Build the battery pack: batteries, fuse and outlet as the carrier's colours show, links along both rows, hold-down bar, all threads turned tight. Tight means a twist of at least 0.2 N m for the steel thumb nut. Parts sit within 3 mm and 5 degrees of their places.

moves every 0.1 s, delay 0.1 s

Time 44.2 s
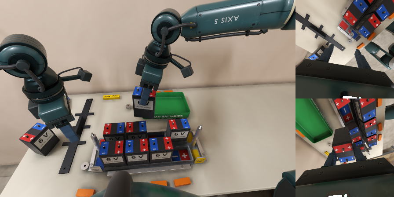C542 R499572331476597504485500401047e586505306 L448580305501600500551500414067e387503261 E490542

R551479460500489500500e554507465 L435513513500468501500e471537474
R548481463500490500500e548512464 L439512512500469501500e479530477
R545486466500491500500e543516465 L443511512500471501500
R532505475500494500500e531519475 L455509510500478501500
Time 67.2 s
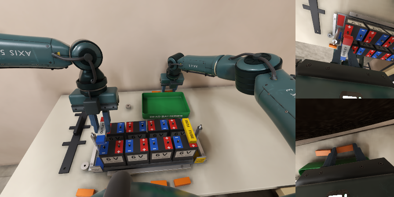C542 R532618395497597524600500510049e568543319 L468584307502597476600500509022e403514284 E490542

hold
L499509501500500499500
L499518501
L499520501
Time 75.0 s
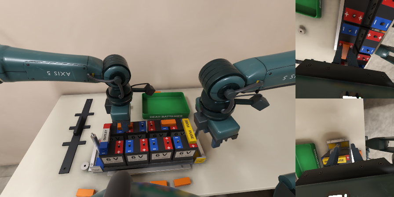C542 R546587301527596505516501401038e604518300 L482595317500600500508500400018e414523293 E490542

R464511461501500489500
R475527469501501493500
R486542481500501496500 L499502500499500500500
R494545492
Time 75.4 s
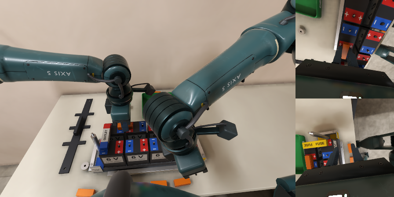C542 R531589287541591507516501401038e569515315 L483595317500600500508500400018e414523293 E490542

R498537497e487530508
R499522500
R500509500
hold
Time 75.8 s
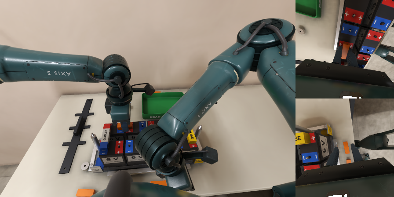C542 R529606283544590507515500401038e561526319 L482595317500600500508500400018e414523293 E490542

hold
R500502500 L500501500
R500513499 L500495500
R500525499 L500488500
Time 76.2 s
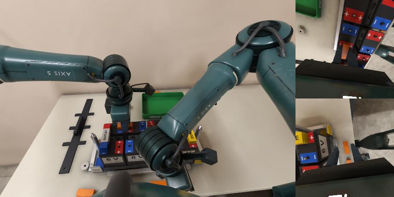C542 R529607284543590507515500401038e561526319 L482595317500600500508500400018e414523293 E490542

R500530499 L499484500
R500527499500500500462 L500486500
R500517499 L500492500
R500507500 L500497500
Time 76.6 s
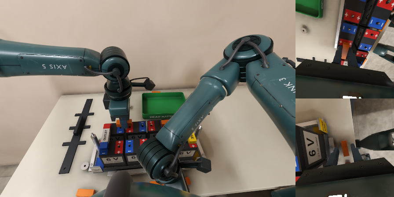C542 R529618283544590507515500401033e558534320 L482590317500600500508500400018e413521292 E490542

hold
hold
hold
L500506500
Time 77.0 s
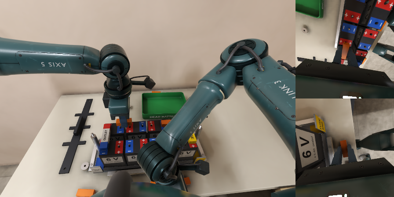C542 R529620283544590507515500401017e558536320 L482589317500600499508499400018e413520292 E490542

L499512499
L499513499501500500500
L499509500
L500508500
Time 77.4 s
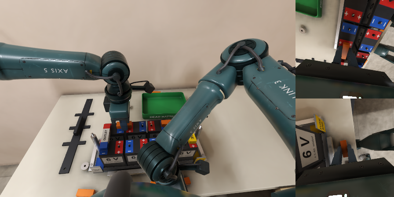C542 R529620283543590507515500401017e558536320 L482593317500600500508500400018e413522292 E490542

L500509500
L500507500
hold
hold
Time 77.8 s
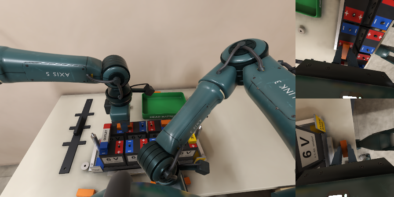C542 R529620283543590507515500401017e558536320 L482595317500600501508501400018e413523293 E490542

L500503500500500500511
L500501500
hold
L500496499
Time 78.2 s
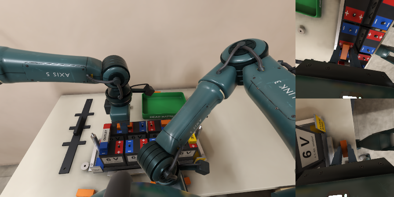C542 R529620283544590507515500401017e558536320 L482595317500600500508500400029e413523292 E490542

L499484499500502500500
L497471495500506499540
L490466483500520497540
R500498500 L482471470499535495533e468490479
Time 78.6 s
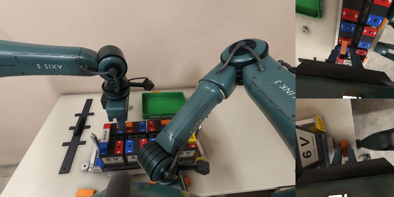C542 R529620283543590507515500401017e558536320 L481587315501600500502500400042e412521291 E490542

R500488500 L475487462498545494500
R500474500 L473504458497550494500
R500458501 L472513455495552494500
R499448504 L472516454494552495500
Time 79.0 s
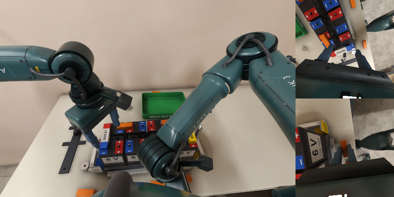C542 R529612283543590507515500401017e559532320 L471583299508600495441501420070e397521282 E490542

R496445514500501500500 L471518455493552496500e475518479
R492448525500503499500 L471522456492551498500e479516482
R487461535499504499500 L475534463493543499500e488520489
R484474541499504499500 L481544472495533500500
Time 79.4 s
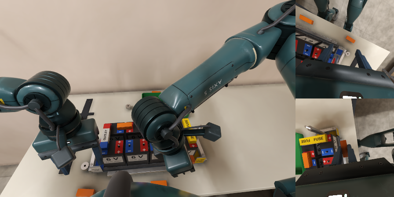C542 R527590290543590506512500401017e567518316 L459592281504598480402500479070e385529273 E490542

R486487536500504500500 L489542484497520500500
R490494527500503500500e498496499 L495532493498509500500
R495498514 L499517499
L500506500
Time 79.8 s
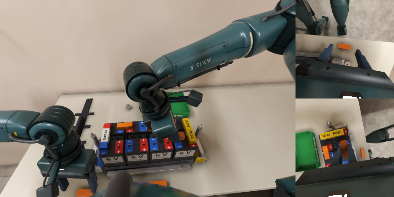C542 R522585303544590502507499400017e569515315 L455607275499597476400500504070e384538272 E490542

hold
hold
R500508499501500499500 L499512500
R500515498502501499500 L499524499
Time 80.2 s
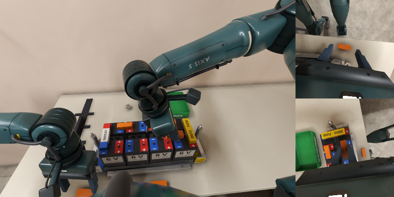C542 R522585304544590503508499400017e568514315 L455608275499597476400500504070e384539272 E490542

R499516499 L499529499
R499513499 L500526500501500500460
R500511500500500500500 L500516500501500500460
R500510500 L500506500500500500460
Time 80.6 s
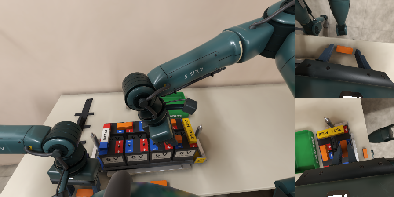C542 R521591303545589504507501400017e566517316 L455619274499597476400500504063e384545273 E490542

R500506500 L500501501500500500460
L501500500500500500460
R500502500 L501500500500500500490
L500500500500500500490
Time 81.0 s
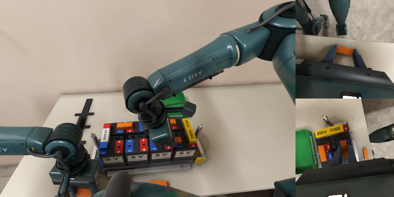C542 R522593303545589504507501400017e566518317 L455620275499597476400500504050e385546273 E490542

L500500500500500500490
hold
L500500500
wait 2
R500502500500500500511
R500501500
hold
R500497500501500500500 L500498500
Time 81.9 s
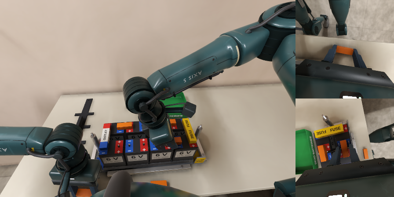C542 R522593303545589504507501400028e566519317 L455620274499597476400500504050e385546273 E490542

R500486502501499500500 L500487500
R500475507500497500500 L500473500
R498470522500491501500e505491496 L500457501e496475497
R497473539499483503540e514488494 L503447502500499500500e499469498
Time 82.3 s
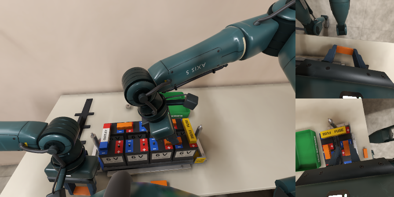C542 R521586305544589506510501401028e567516316 L455612275499597476400500504050e384543272 E490542

R497490553499477504540 L512445511500498500500e508470508
R496507560499473504540 L523450520499497500500e520473519
R495518563498471504533 L535463531499496500500
R495521563498471504500 L543478537499495500500
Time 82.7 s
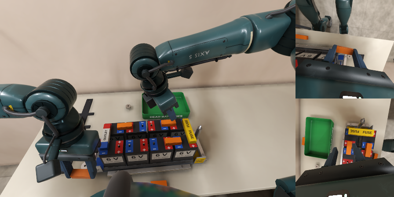C542 R520584328536592518543501410050e573515315 L461590281500597476400500501050e387531275 E490542

R495522563498472504500 L546489539500495500500
R495522563497471504500 L543494537500495499500
R494522563497471503500e499517504 L534497529500496499500
R494522562497471503500e493517505 L523498520500497499500
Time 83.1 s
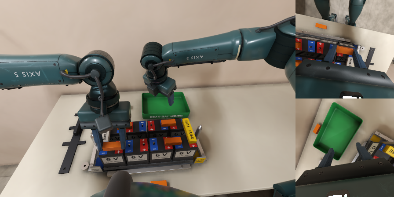C542 R518592354522594525575500434070e575523316 L479586296501597475400500494050e404528289 E490542

R493522561497471503500 L511500510
R494522561497471503500 L504501504
R494521557497473502500
R495519552497475502500
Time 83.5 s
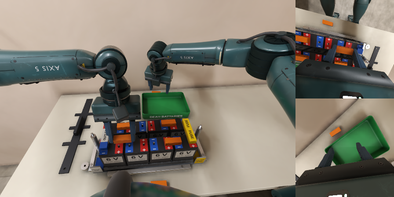C542 R517601379509596526595500469070e571531318 L483585300502597476400500492050e410528292 E490542

R495515540498481501500
R497511527499487501500
R497506514500493501500
hold
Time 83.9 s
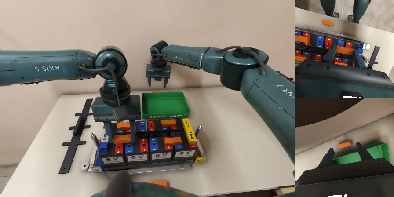C542 R516606394502597524600500493070e559540320 L483586300502597476400500492050e410528292 E490542

hold
hold
L500508500501499501500
L500515499
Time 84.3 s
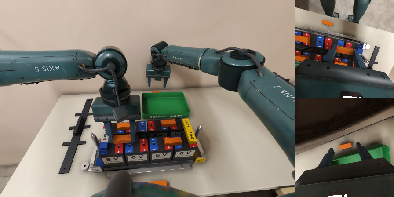C542 R516606394501597525600500494070e557541320 L483586300502597476400500492050e410528292 E490542

L500516499
L500512499e499502500
L500511500
L500510500
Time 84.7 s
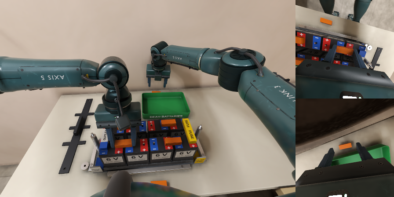C542 R516606394501597525600500494070e557541320 L483592299502597476400500491050e410530292 E490542

L500507500
hold
hold
hold
L500501500500500500511
